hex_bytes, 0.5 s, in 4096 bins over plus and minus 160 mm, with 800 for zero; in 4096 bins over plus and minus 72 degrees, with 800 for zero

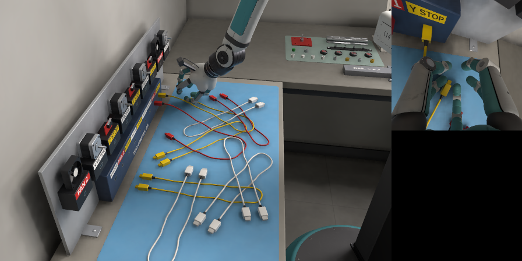R -39 650 1132, -55 72 42, 75 21 63, 41, tips 0 -29 146, 27 -9 147, 17 23 146, -17 23 146, -27 -9 146. Camera 688, -1 59 81, 100 1 0

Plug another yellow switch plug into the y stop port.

7348417D9800800800BD1800800800800800800800800800800800800800800800
